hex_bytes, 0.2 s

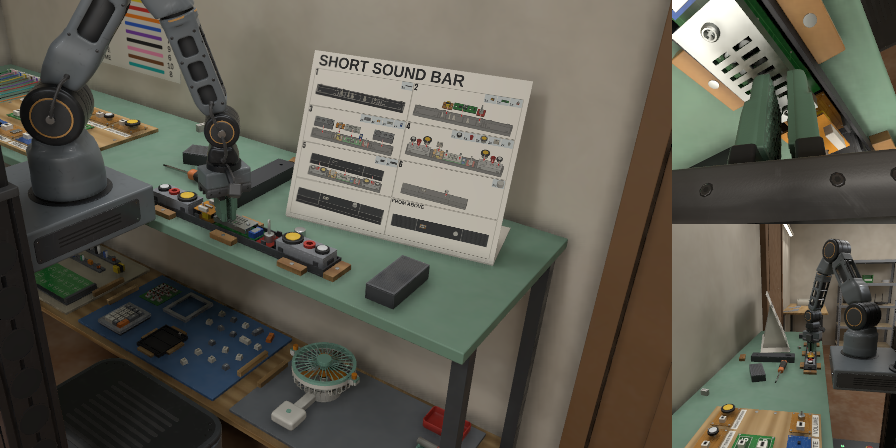R -206 652 1284, 0 100 0, -87 0 -50, 9. Base. Camera 695, 2 46 89, 100 -4 0

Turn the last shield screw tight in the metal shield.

800800800800800800DE2800800800
